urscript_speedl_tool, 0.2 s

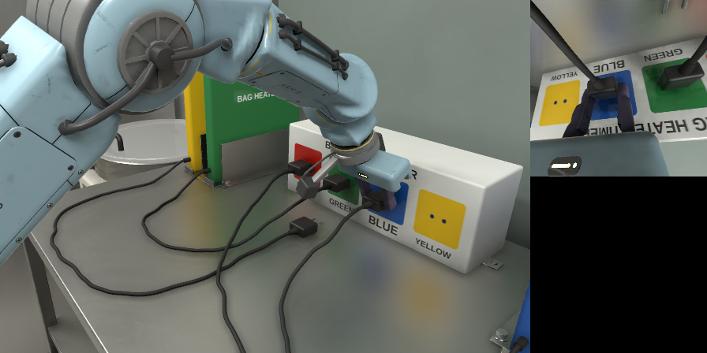R 166 292 624, 36 89 29, -62 0 78, 33. Camera 371, 0 39 92, 100 -1 0

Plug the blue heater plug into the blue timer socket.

speedl(in_tool([-0.030, -0.002, 0.015, 0.00, 0.00, 0.00]), a=5)
rq_move(255)
